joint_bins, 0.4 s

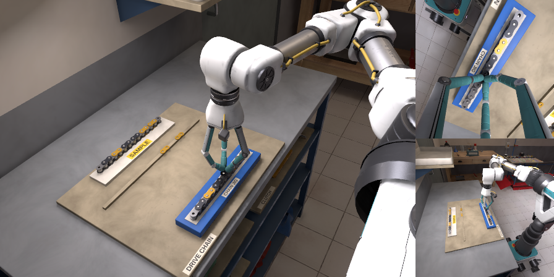R joints 106 65 -91 142 98 -92 78, 417 -217 73, 0 0 -100, 100 -1 0, 3, tips 0 -9 199, 3 2 198, -8 7 200. Torso joints 273. Base. Camera 104 314 694, 43 -63 -65, -84 -54 -3

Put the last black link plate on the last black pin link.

125 129 127 129 124 130 127 0 128 128 128 128 128 128 128 128 128 128 128 128 128
